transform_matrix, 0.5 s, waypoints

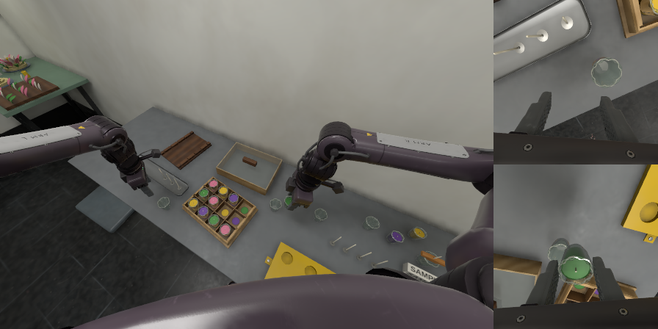R 385 -207 1007, 4 13 -99, -95 33 0, 40. L 545 311 969, 0 0 -100, -95 -31 0, 58. Base. Head -9 52. Camera 131 -12 1567, 61 -9 -79, -15 -99 0
right matrix: -0.323 -0.945 0.041 0.385 -0.936 0.326 0.133 -0.207 -0.139 0.004 -0.990 1.007; gripper: 0.040
left matrix: 0.312 -0.950 -0.002 0.545 -0.950 -0.312 -0.003 0.311 0.002 0.003 -1.000 0.969; gripper: 0.058
base: 0.000 0.000 0.000
head: -0.153 0.901

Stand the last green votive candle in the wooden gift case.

right matrix: -0.045 -0.999 0.008 0.431 -0.988 0.046 0.146 -0.073 -0.146 -0.002 -0.989 0.998; gripper: 0.035
left matrix: 0.312 -0.950 -0.002 0.545 -0.950 -0.312 -0.003 0.312 0.002 0.003 -1.000 0.969
head: -0.151 0.900
